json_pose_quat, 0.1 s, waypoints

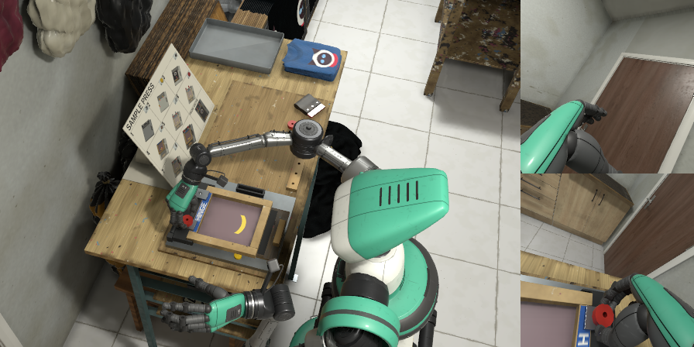R 608 -90 87, -6 0 -100, 40 92 -2, 27, tips 14 25 124, 23 67 125, 6 66 125, -9 40 61, -20 39 55. L 450 325 457, 99 -12 -9, -15 -89 -44, 96, tips 15 12 123, 21 -106 124, 4 -106 125, -13 -107 122, -28 -104 102. Base. Camera 166 878 1640, 14 -61 -78, -96 -26 4
{"right": {"position": [0.608, -0.090, 0.087], "rotation": [0.028, -0.206, -0.978, 0.004], "gripper": 0.027, "thumb": [0.014, 0.025, 0.124], "index": [0.023, 0.067, 0.125], "middle": [0.006, 0.066, 0.125], "ring": [-0.009, 0.040, 0.061], "little": [-0.020, 0.039, 0.055]}, "left": {"position": [0.450, 0.325, 0.457], "rotation": [0.110, -0.707, 0.210, -0.666], "gripper": 0.096, "thumb": [0.015, 0.012, 0.123], "index": [0.021, -0.106, 0.124], "middle": [0.004, -0.106, 0.125], "ring": [-0.013, -0.107, 0.122], "little": [-0.028, -0.104, 0.102]}, "base": [0.000, 0.000, 0.000]}

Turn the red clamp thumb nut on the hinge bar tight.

{"right": {"position": [0.606, -0.091, 0.086], "rotation": [0.029, -0.405, -0.914, 0.007], "gripper": 0.013, "thumb": [0.018, 0.052, 0.116], "index": [0.021, 0.052, 0.121], "middle": [0.006, 0.053, 0.120], "ring": [-0.010, 0.040, 0.059], "little": [-0.020, 0.039, 0.053]}, "left": {"position": [0.450, 0.326, 0.457]}}
